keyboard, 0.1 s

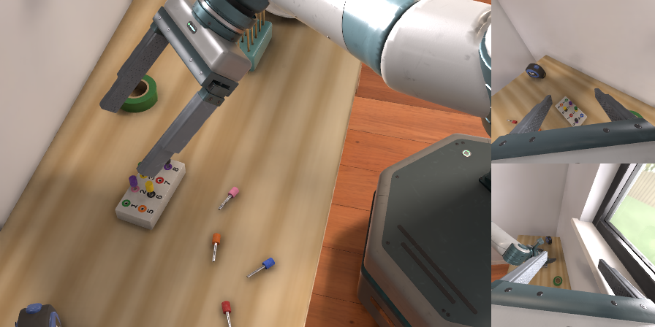R -101 279 798, -55 51 -67, -82 -16 55, 128. L -149 604 533, -63 69 -35, -48 0 88, 107. Camera 710, -1 78 62, 100 2 0

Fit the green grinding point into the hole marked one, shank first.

L> f4 x40
